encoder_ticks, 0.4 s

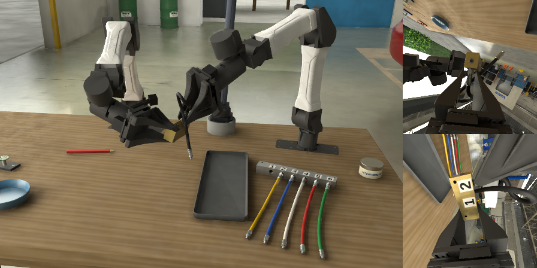R joints 15 27 91 10 31 51, 472 -21 1030, 17 94 -31, -4 32 95, 30. L joints 39 -1 111 5 91 17, 418 -5 1051, 71 -56 -42, 50 83 -26, 25. Camera 1331 275 1420, -89 -23 -40, -26 97 1
2218,2350,3080,2166,2396,2625,30,2494,2037,3307,2109,3080,2243,25

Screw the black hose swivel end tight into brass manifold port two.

2218,2350,3080,2166,2396,2625,19,2617,2193,3001,2518,3502,2705,25
